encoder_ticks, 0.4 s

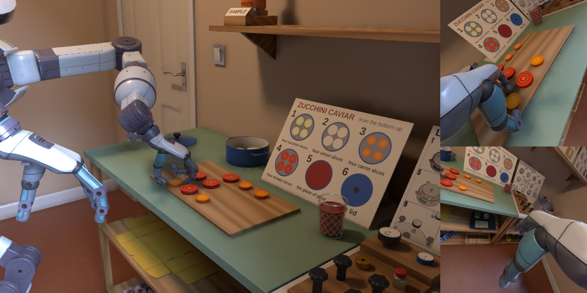R joints 50 135 -39 135 85 -17 40, 490 -490 186, 0 0 -100, 100 0 0, 119, tips 21 -14 152, 30 130 154, 6 130 155. L joints 130 34 -113 120 45 -71 98, 690 14 18, 2 0 -100, -100 3 -2, 34, tips 23 -21 138, 23 -95 140, 8 -54 93. Torso joints 332. Base. Camera 731 -1199 543, 8 95 -32, 100 -9 0
2621,3586,1601,3589,3017,1855,2503,119,21,-14,152,30,130,154,6,130,155,3529,2432,761,3411,2555,1241,3163,34,23,-21,138,23,-95,140,8,-54,93,332,0,0,2048

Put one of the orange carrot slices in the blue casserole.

2620,3585,1602,3588,3017,1855,2503,119,21,-14,152,30,130,154,6,130,155,3521,2431,759,3406,2547,1243,3164,30,24,-24,136,23,-93,139,9,-54,93,332,0,0,2048
